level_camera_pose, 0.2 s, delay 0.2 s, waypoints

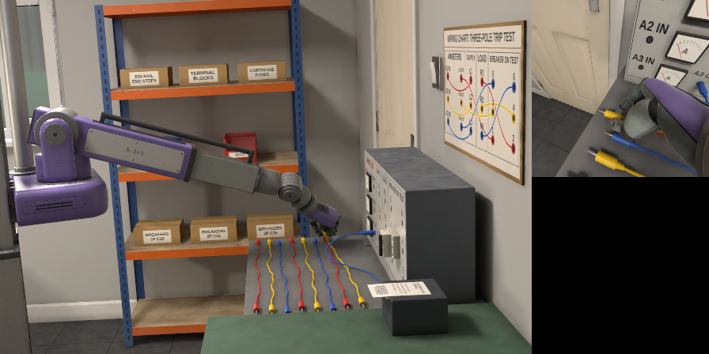R 148 567 2106, -5 86 50, 100 4 3, 0, tips 16 36 121, 17 59 122, 7 34 78, -8 29 70, -17 31 63. Base. Camera 1391, -1 18 98, 100 5 0
R537642777495586550600504503000t500500500i500500500m500500500r500500500l500500500 B500500500

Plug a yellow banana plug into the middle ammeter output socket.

R537642777495586550600504503002t500502500i500499500m500501503r500501502l500501503
